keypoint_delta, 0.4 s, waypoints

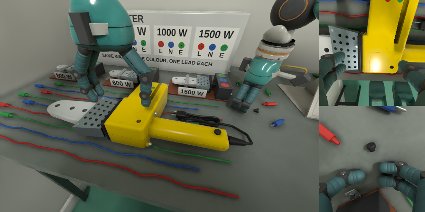R 253 239 293, 3 100 5, -68 6 -73, 20, tips 0 -19 130, 12 19 131, -12 18 130. L -79 140 199, 0 100 -1, 97 -1 -24, 90, tips 0 54 146, 12 -53 147, -12 -53 147. Base. Head 14 40. Camera 244, 0 64 77, 100 0 0

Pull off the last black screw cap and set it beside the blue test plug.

R482459481495501498505501502t500503500i500497500m500497500 L500500500504501499496501501t500500500i500500500m500500500 B500500500
